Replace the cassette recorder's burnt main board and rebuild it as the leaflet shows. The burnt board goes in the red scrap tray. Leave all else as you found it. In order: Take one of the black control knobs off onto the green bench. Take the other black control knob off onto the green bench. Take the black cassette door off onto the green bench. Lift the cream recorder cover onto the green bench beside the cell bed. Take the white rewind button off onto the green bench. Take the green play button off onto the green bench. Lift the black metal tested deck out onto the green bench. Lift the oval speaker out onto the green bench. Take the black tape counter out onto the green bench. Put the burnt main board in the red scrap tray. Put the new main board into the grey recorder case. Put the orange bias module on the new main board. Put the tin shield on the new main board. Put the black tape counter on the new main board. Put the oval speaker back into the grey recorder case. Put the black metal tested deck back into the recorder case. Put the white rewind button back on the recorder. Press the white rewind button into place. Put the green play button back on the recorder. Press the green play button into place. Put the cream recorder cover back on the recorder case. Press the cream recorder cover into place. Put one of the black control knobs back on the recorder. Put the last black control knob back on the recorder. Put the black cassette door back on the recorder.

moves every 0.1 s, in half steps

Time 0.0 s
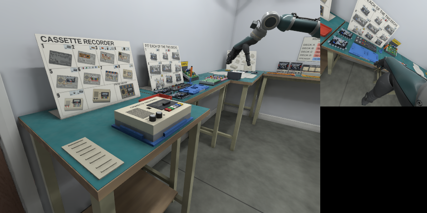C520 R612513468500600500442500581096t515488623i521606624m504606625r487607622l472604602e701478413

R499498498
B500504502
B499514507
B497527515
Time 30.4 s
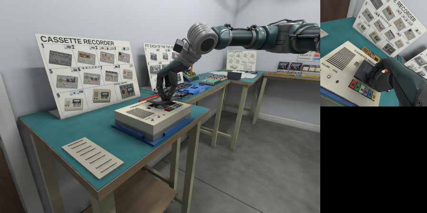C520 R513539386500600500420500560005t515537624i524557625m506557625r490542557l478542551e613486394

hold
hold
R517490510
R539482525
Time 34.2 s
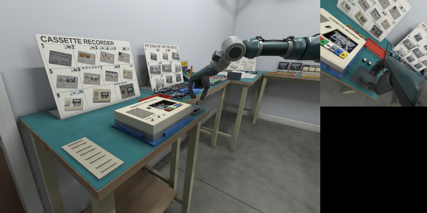C520 R547543409500600500423500564023t515528624i524566625m506565625r490540566l479539559e648494381

R457460466500534500500t500486500i500514500m500514500
R449484463502538499500t500483500i500516500m500517500e435472532
R450496460502538499500t500482500i500517500m500517500
R451496462502540499500t500482500i500517500m500517500
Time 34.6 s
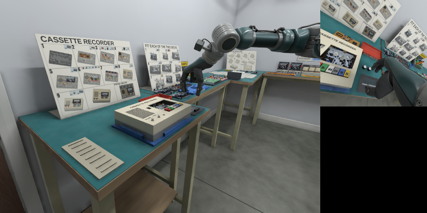C520 R537538402500600501442499581061t515509625i524585625m506585625r490540566l479540559e635489388

R450500460500540500500t501482499i500517500m500517500
R448500461500540500500t501484498i500514499m500516500
R451500462502540499500
R451500462502540499500i500504499
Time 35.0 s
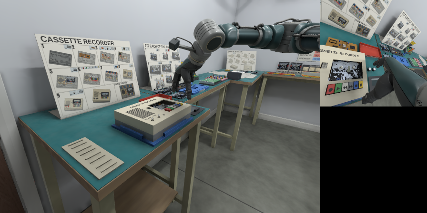C520 R526538394500600501468499595096t515489623i524604625m506605625r490540566l479540559e614486394

R451498462500540500500
R450498460500538500500
R450500460502538499500e398484491
R450500460502540499500e399470483
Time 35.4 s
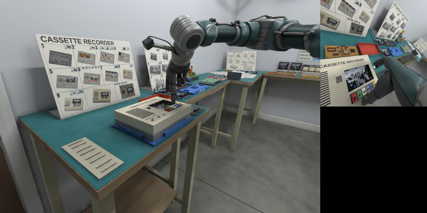C520 R515538386500600502497498600096t515487623i524606624m506606625r490540566l479540559e592483394

R448498461500540500500e402464475
R450498460500538500500e407458466
R451500462502538499500e408458459
R451498462502540499500e412458453
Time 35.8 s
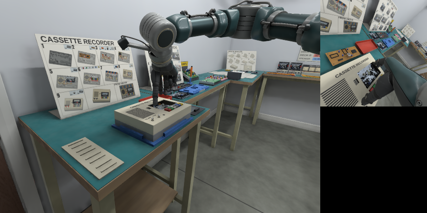C520 R505538379501600503526497597096t515487623i524606624m506606625r490540566l479540559e571475387

R451498462500540500500e416460447
R451498462500538500500e423466444
R454500463500536500500e430474443
R464506472500528500500e444492456
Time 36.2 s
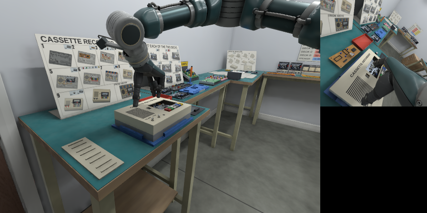C520 R494538371502600503553497585096t515487623i524606624m506606625r490540566l479540559e554467375

R476514480500518500500
R489512490500510500500
hold
hold
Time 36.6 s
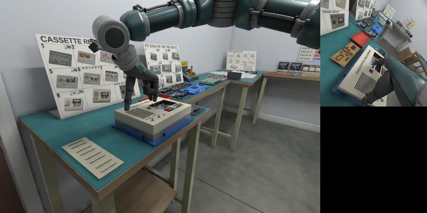C520 R491540369502600502560497580096t515487623i524606624m506606625r490540566l479540559e549468372

hold
hold
Rt500496499i499506498m500503499r500500502
Rt497488494i498514492m499510494r499504520l501498509
Rt501481488i498518488m499518488r496531545l498510534
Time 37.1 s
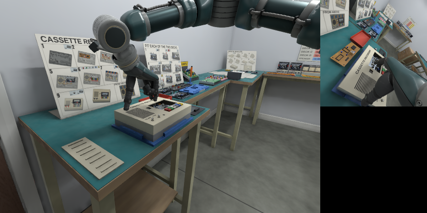C520 R491540369502600502560497580096t515482621i523612621m506610624r490540572l479539562e550468372

Rt501482487i498516488m498518487r494574540l493548544
Rt503488489i499511490m499510491r497583515l489582516
Rt500495494m499507494r501557493l490570492
Rt500498497i500503497r503522491l497535482
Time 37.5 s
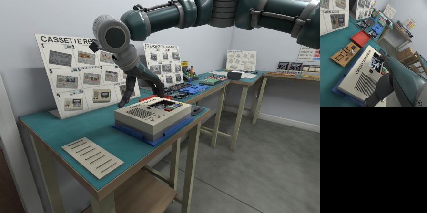C520 R491540369502600502560497580096t516465608i521628609m504626611r485617612l470603602e550468372

Rt499499499r502507496l502509491
R499504498t499503504i500496504m500496504r501497503l504496504
R497518499503500501500t499509508i500490508m500490508r500490508l503490509
R497530499503500503500t500512509i500487510m500488510r500488509l501495505
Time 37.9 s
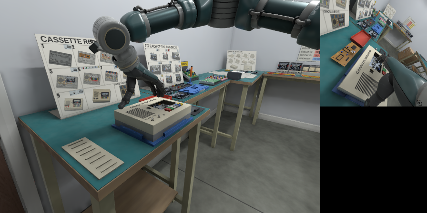C520 R491542369502600503560496580096t515467610i521625611m504625613r488625609l471616594e549469372

R499534498t500511507i500488508m500489508r500490508l501496503
R501532497t500508505i500495504m500495504r500496503
R501528497i500496503m500496502r500497502
R501524497t500501502i500498501
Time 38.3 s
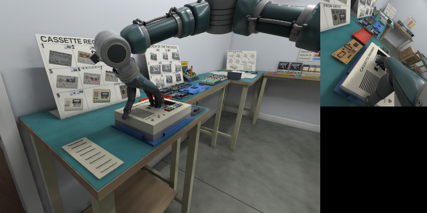C520 R490548369501600504560496580096t515479618i521615619m504616620r488616616l472612597e548473372

R499514498t500492495r499500500
Rt500497498r500500501
Rt500506502i500499501
R500498496t500522508i500494502m500496501r500493504l500494505
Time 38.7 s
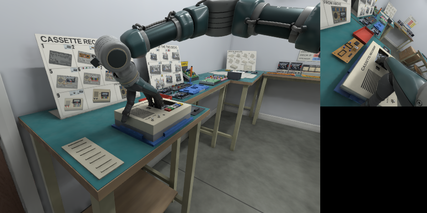C520 R490551369501600504560496580096t515477617i521613620m504614621r488615617l472612597e548474372

Rt500501500i500498501m500497502r500495502l500496503
Rt500496498i500497502m500496503r500493503l500495503
Rt500492497i500503499m500496503r500495502l500495503
Rt500496498m500495502l499495503
